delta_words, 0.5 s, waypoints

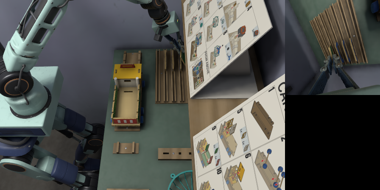R 100 909 870, 40 91 -1, -91 40 13, 5. Base. Camera 1024, -6 82 57, 100 7 0

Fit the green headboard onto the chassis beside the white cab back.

R left 72 up 43 near 90 tipaway 12 cw 31 tipleft 6 open 1 B500500500
